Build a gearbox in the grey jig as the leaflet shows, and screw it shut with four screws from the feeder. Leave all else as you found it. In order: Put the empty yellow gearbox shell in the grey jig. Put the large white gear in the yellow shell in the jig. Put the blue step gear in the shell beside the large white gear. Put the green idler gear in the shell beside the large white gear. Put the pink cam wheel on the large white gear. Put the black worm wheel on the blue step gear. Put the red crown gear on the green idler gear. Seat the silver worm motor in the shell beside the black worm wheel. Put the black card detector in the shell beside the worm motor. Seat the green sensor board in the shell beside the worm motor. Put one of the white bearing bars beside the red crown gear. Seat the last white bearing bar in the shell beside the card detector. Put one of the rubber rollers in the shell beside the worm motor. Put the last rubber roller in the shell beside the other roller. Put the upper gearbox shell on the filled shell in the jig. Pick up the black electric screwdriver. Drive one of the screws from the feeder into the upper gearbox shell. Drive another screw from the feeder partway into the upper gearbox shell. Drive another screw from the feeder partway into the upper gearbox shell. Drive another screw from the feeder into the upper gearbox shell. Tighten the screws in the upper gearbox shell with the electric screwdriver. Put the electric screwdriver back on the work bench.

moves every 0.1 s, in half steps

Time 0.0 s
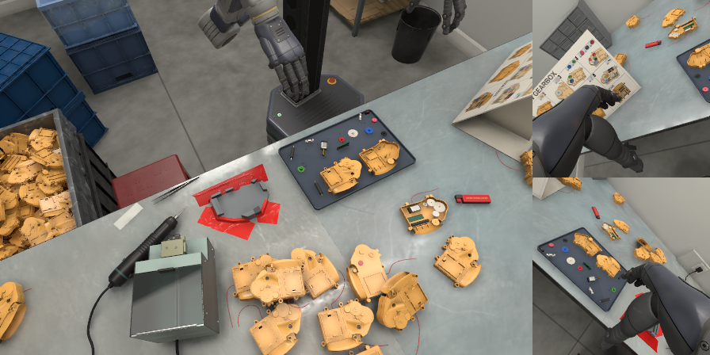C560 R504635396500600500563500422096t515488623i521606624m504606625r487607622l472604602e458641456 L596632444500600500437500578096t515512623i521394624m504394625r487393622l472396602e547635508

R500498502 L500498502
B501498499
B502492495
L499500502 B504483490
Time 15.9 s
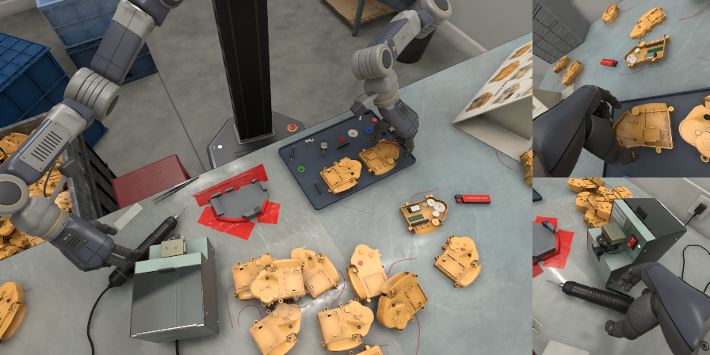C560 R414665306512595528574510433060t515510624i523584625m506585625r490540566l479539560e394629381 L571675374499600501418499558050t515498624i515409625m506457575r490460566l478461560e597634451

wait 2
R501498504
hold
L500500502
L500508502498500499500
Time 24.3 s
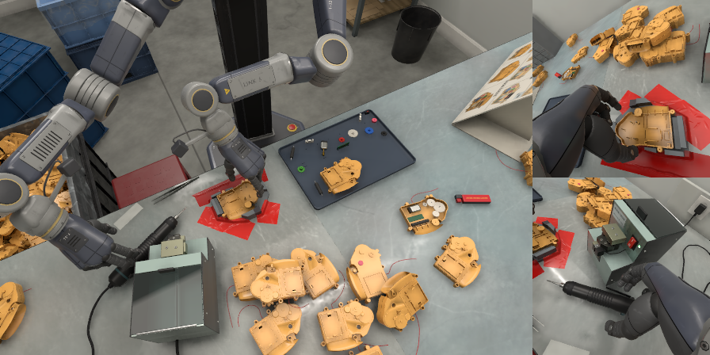C560 R414665306512595528574510433060t515510624i523584625m506585625r490540566l479539560e394630381 L478671344496600495417500556045t515494625i515412625m506456569r490459561l478461555e526625399

L502494501l501500502
hold
Lm500500501r500500502
Lm500500501l500500501
Lt500502500i500497500l500500501
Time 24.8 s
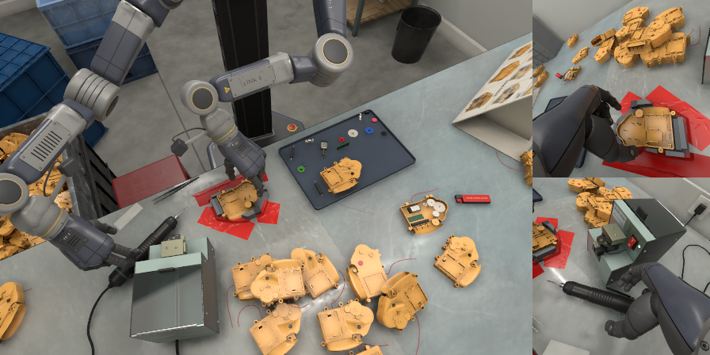C560 R414665306512595528574510433060t515510624i523584625m506585625r490540566l479539560e394630381 L478670344496600495417500556045t515494625i515412625m506456574r490459566l479461558e526625398

Lt500508500i500491500
Lt500514499i500486499l500500501
Lt501515498i501486498
Lt501511498l500500501
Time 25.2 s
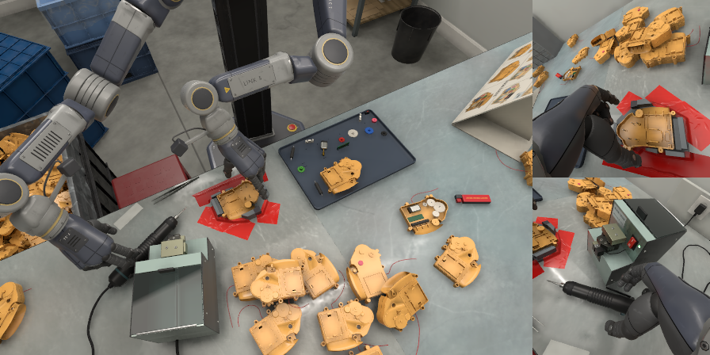C560 R414665306512595528574510433060t515510624i523584625m506585625r490540566l479539560e394630381 L478670344496600495417500556067t515508623i515397624m506456574r490459566l478461559e526625398

Lt500506499
Li500499500
hold
hold
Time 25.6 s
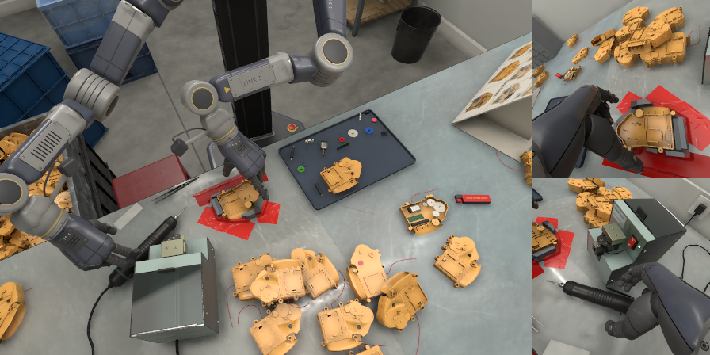C560 R414665306512595528574510433060t515510624i523584625m506585625r490540566l479539560e394630381 L478670344496600495417500556072t515513623i515394624m506456574r490459566l478461559e526625398

L508500506500506500500t500491501i499504501
L518500512500512500500t500484501i499511501
L532500521500520500500t500485499i500511501e554508503
L542500528500528500500t500488495i500514496e572512507
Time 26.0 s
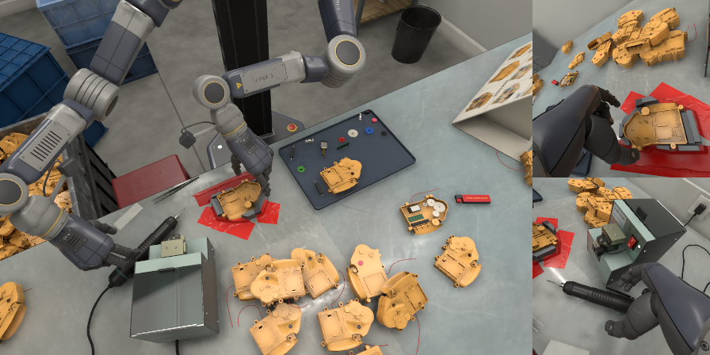C560 R414665306512595528574510433060t515510624i523584625m506585625r490540566l479539560e394630381 L483670347495600495425500566051t515497623i515406625m506456574r490459566l478461559e534627399

L548502533502532500500t500489488i500513489e580516513
L550502533501534498500t501489485i501514483
L552500534501536498500t501490487i501510486
L552500534501536498500t502489493i502510493
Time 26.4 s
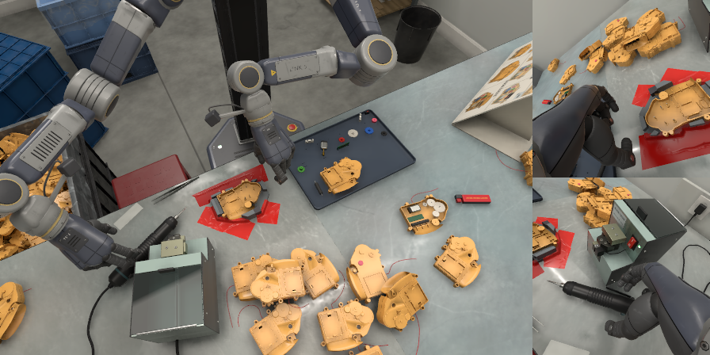C560 R414665306512595528574510433060t515510624i523584625m506585625r490540566l479539560e394630381 L494671354496600497445500584029t516483608i516423608m506456574r490459566l478461559e552630403

L552502534500536500500t500499499i500499502e584506537
L550502535500536500500t500494498i500504498m500500498r500500498l501500499e583502541
L552500534501536498500t500498499i500504499m501500500r500501500l501500501e578500546
L552500534501534498500i500501498m500500501e575500553
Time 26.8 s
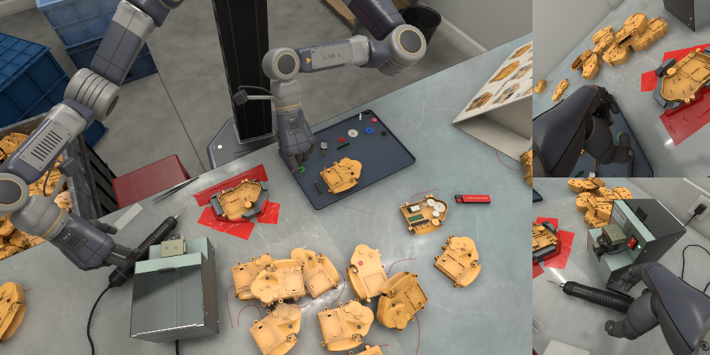C560 R414665306512595528574510433060t515510624i523584625m506585625r490540566l479539560e394630381 L505671361497600498470501596021t516478606i517428607m507456574r490460565l479461559e571631413

L550502535500534500500t500501500i500501500m500500501r500500501l500500501e575496559
L550502535500536500500t500499500i501504499m500500499r500499499l500500499
L552502534500536498500t500500501i500502500m500500499r500499500l500500499
L552502534500534498500t500498500i500502500
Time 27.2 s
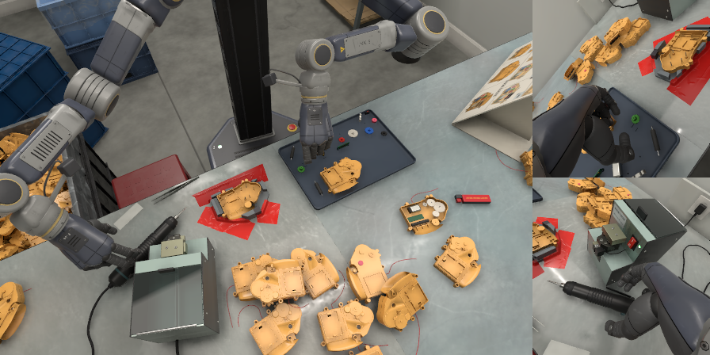C560 R414665306512595528574510433060t515510624i523584625m506585625r490540566l479539560e394630381 L516672369497600499497501600019t516478607i517430607m506456574r490459566l479461559e587630428

L552500534500534500500t500499500i499499501m500500501r500500501l500500501e561476577
L552500534500536500500
L552502534500536498500
L552502534500536498500
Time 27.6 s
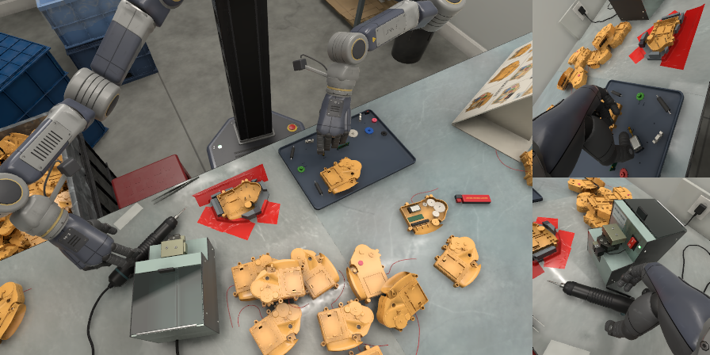C560 R414665306512595528574510433060t515510624i523584625m506585625r490540566l479539560e394630381 L528672376498600499525502597019t516476606i517429608m506456574r490459566l479461560e599625446

L552500534500536500500
L553500536500536500500
L553502536500536498500e524438562
L552504534500536498500
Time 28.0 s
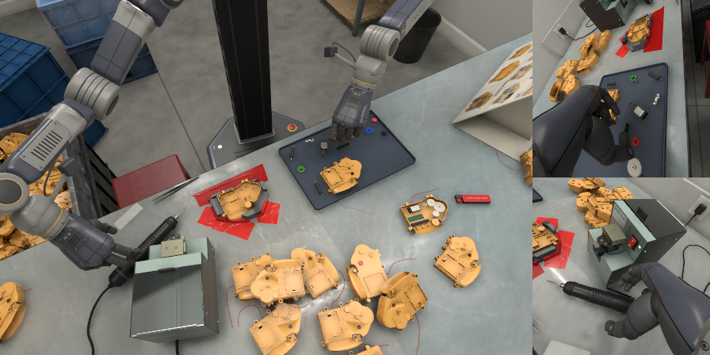C560 R414665306512595528574510433060t515510624i523584625m506585625r490540566l479539560e394630381 L540673384499600499550502586019t516476606i517429608m506456574r490459566l479461560e606613462

L554508536500532500500
L554514536500528500500
L541516531500520500500
L526516520
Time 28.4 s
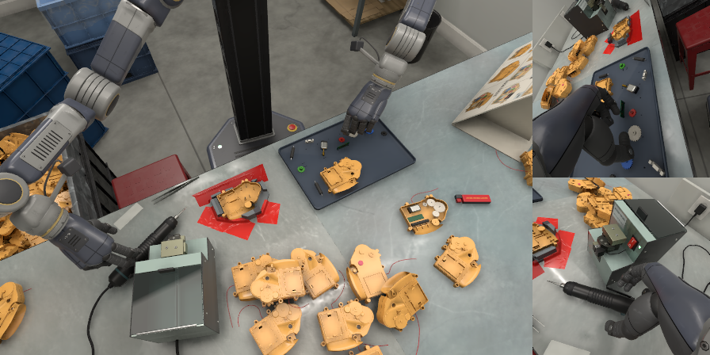C560 R414664306512595528574510433060t515510624i523584625m506585625r490540566l479539560e394630381 L550676390499600499564502576019t516476606i517429608m506456574r490459566l479461560e607608474

L513510511
L503502503500502500500
hold
hold
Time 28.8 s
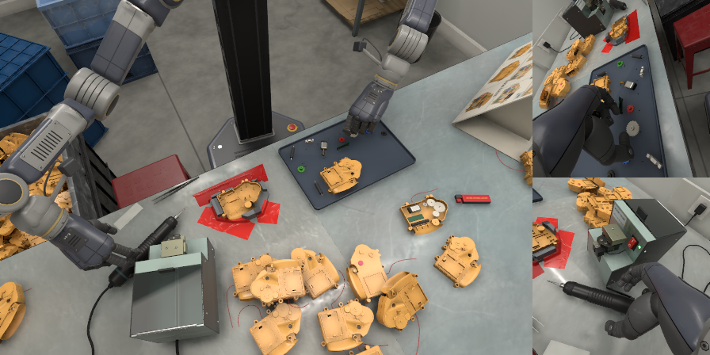C560 R414665306512595528574510433060t515510624i523584625m506585625r490540566l479539560e394630381 L551676391498600499565502576019t516476606i517429608m506456574r490459566l479461560e607609476

L501512504
L499524504e500510500
L499530504e499510496
L499530502
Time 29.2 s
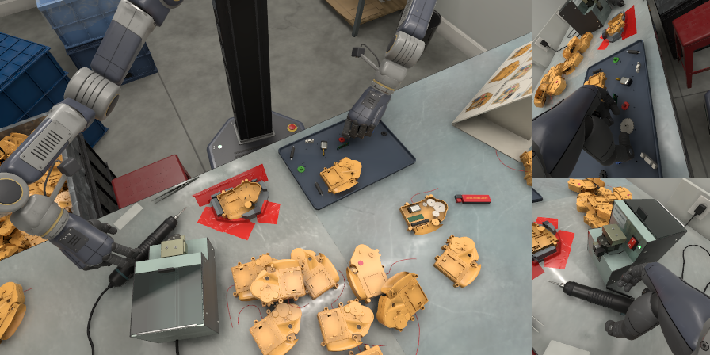C560 R414664306512595528574510433060t515510624i523584625m506585625r490540566l479539560e394630381 L551682391498600499565502576019t516476606i517429608m506456574r490459566l479461560e606611476

L500526502
L500518502
hold
hold
L500500502t501496500i501504500
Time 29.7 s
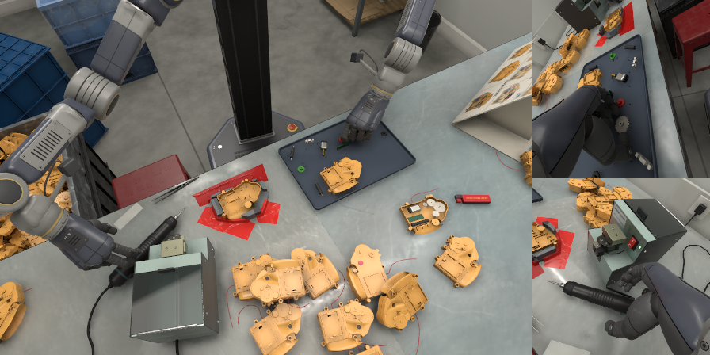C560 R414665306512595528574510433060t515510624i523584625m506585625r490540566l479539560e394630381 L551685391498600499565502576019t516476606i517429608m506456574r490459566l479461560e606614476

Lt501495500i501505500
hold
Li500505500
Li500505500
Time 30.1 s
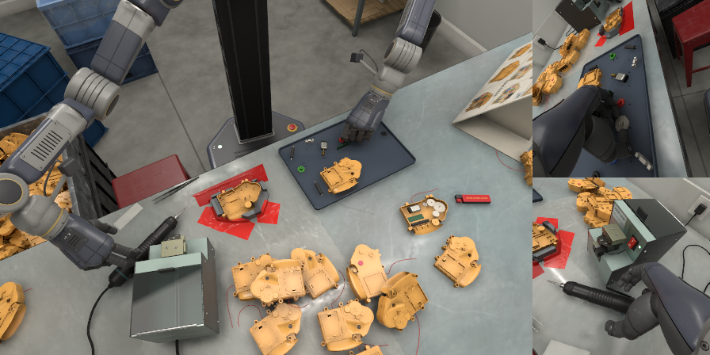C560 R414665306512595528574510433060t515510624i523584625m506585625r490540566l479539560e394630381 L551685391499600499565502576011t517472606i518434608m506456574r490459566l479461560e606614476

Lt500499500i500505500
Lt500501500i500501500
Lt500498498i500502498m500500498r500500498l500500498
Li500503498m500500497r500500497l501500497
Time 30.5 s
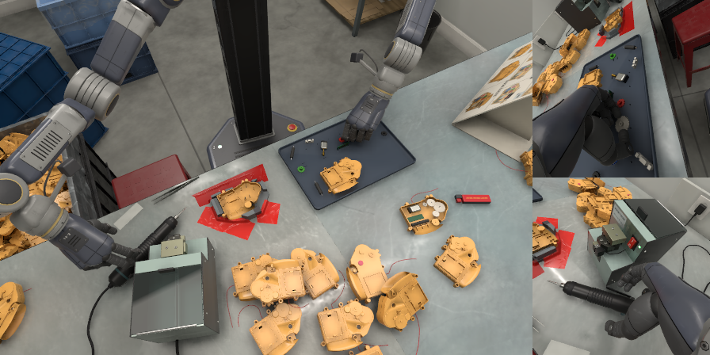C560 R414665306512595528574510433060t515510624i523584625m506585625r490540566l479539560e394630381 L551685391499600499565502576011t517472606i518436608m506456574r490459566l479461560e606614476

Lt501496498i501504498m500500497
Lt500496499i501505499m500500497r500500497l501500497
Lm500500497r500500497
Lm500500497l500500498
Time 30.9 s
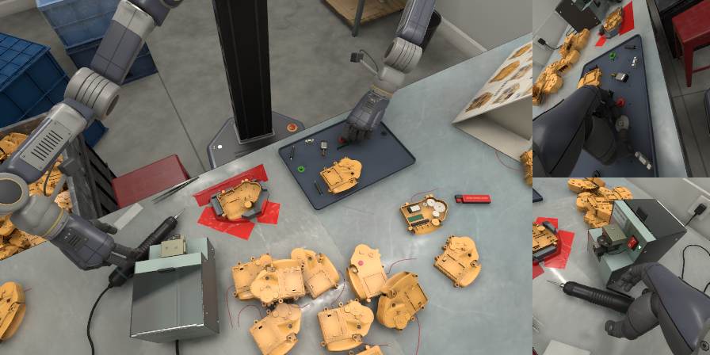C560 R414665306512595528574510433060t515510624i523584625m506585625r490540566l479539560e394630381 L551685391499600499565502576011t518472607i518436608m507456570r490460562l479461556e606614476

Lm500500497r500500497l500500498
L499494502
L499484502m500500497r500499497l500499498
L496470499500498500500
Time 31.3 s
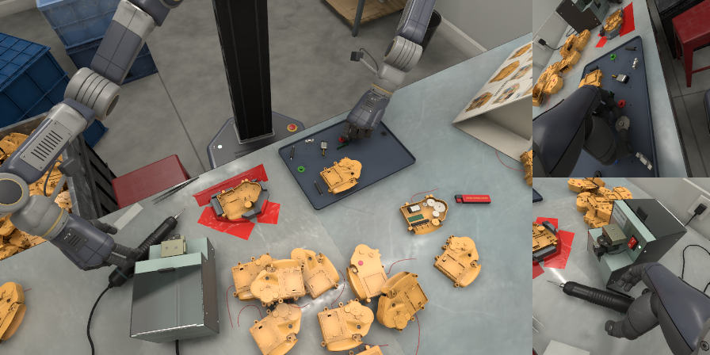C560 R414665306512595528574510433060t515510624i523584625m506585625r490540566l479539560e394630381 L551683391499600499565502576010t518471607i518436608m507456567r491460559l479461554e606613476

L488460495500496500500
L466462480500492500500m500499499r499499499l500499499
L443470463500486500500
L426484451500482500500
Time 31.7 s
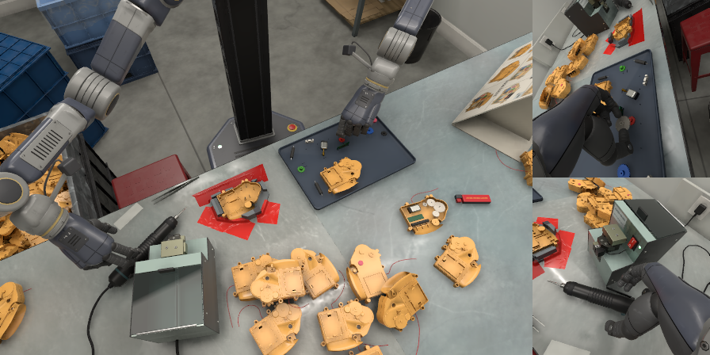C560 R414664306512595528574510433060t515510624i523584625m506585625r490540566l479539560e394630381 L544676386499600499560501580011t518471607i518436608m507456565r490458558l479459552e607610468

L416494445498480500500
L412498444498478500500
L412498444500478500500e457546387
L412498444500478498500e446536386
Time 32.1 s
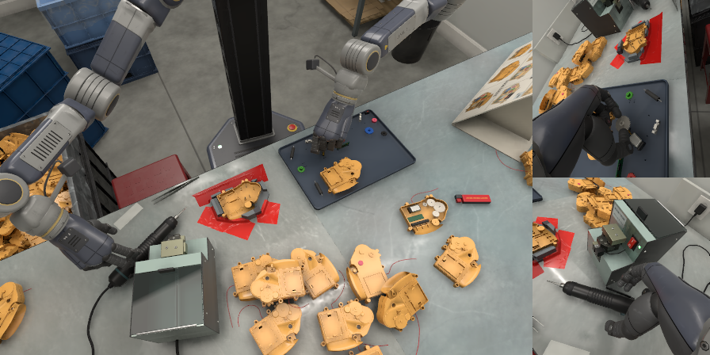C560 R414665306512595528574510433060t515510624i523584625m506585625r490540566l479539560e394630381 L524675374499600499547501588011t518471607i518436608m507455565r490458558l478459552e601619444

L413498444498478499500e436532393
L413498444498478500500e427528401
L412498444498480500500e419524407
L412498444498480500500e412512413
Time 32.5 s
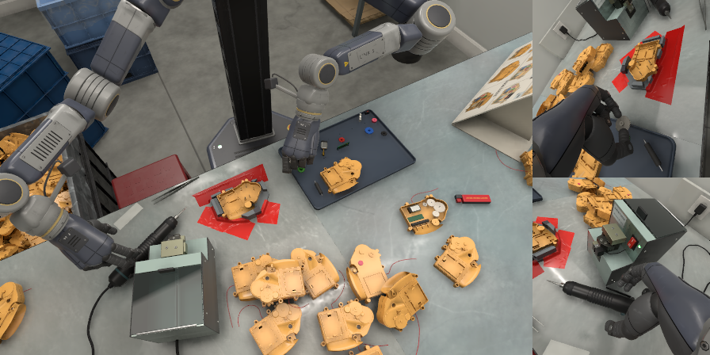C560 R414665306512595528574510433060t515510624i523584625m506585625r490540566l479539560e394630381 L504675360500600499532501595011t518471607i518436608m507455565r490458558l478459552e585625421

L414500445498480500500e408504420
L419500448498480500500e411500434
L427502455498482500500e417500449
L451510469498488500500
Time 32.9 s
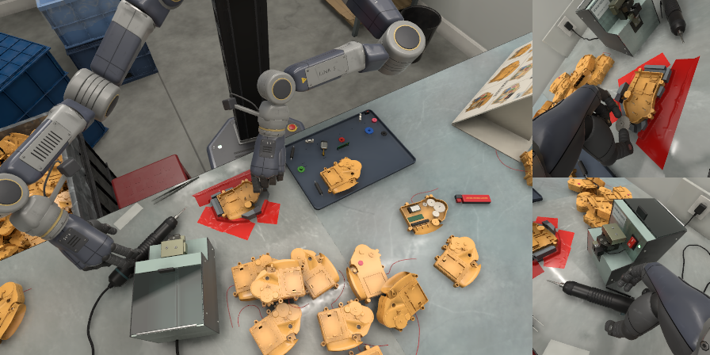C560 R414665306512595528574510433060t515510624i523584625m506585625r490540566l479539560e394630381 L486676348500600499517501598011t518471607i518436608m507455565r490458558l478459552e565625406

L474516486498494500500
L491510496
hold
hold
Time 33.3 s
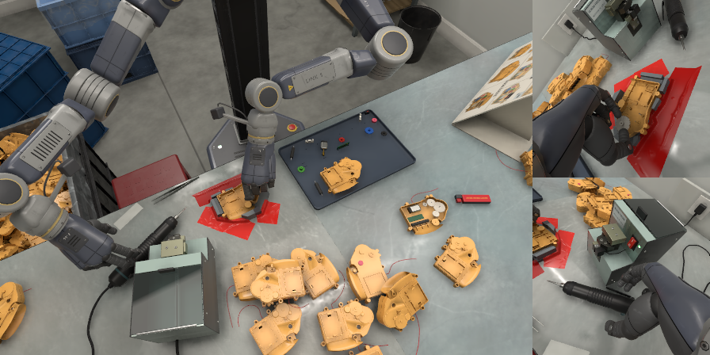C560 R414665306512595528574510433060t515510624i523584625m506585625r490540566l479539560e394630381 L483678346500600498514502599011t518471607i518436608m507455565r490458558l478459552e560626404

hold
L500500502501500506500
L500500502503500512500
L503500503503498512500
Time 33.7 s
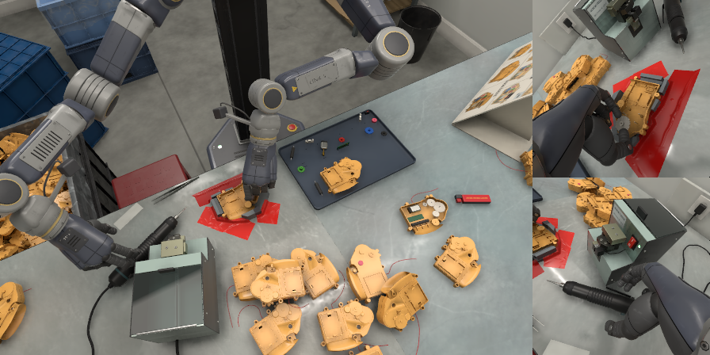C560 R414665306512595528574510433060t515510624i523584625m506585625r490540566l479539560e394630381 L482678346494600500514501599011t518471607i518436608m507455565r490458558l478459552e561627405

L503500503501500512500
hold
L500500502500500502500
L500504502
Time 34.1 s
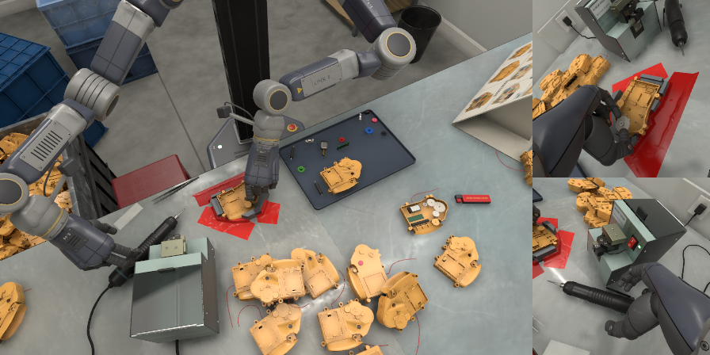C560 R414665306512595528574510433060t515510624i523584625m506585625r490540566l479539560e394630381 L482679346490600500514501599011t518471607i518436608m507455565r490458558l478459552e563629407

L500508502
L500506502
hold
hold
Lt500498498i500504498
